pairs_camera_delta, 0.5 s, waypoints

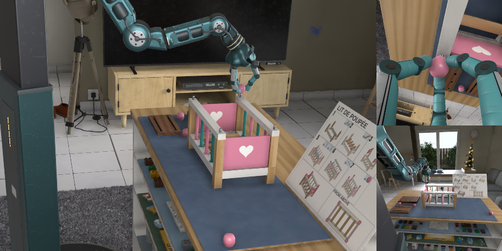R 182 -132 1928, 7 86 50, -100 3 8, 24, tips 0 -21 151, 17 10 151, -17 10 151. Base. Camera 795, 4 -93 -36

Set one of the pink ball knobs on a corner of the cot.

position x=-2 y=+10 z=+4 rotation rx=+0.0 ry=+0.0 rz=+0.1 grip=-15 thumb thumb_x=+0 thumb_y=+9 thumb_z=-4 index index_x=-12 index_y=-7 index_z=-6 middle middle_x=+13 middle_y=-7 middle_z=-6 | base forward=+0 left=+0 turn_left=+0.0
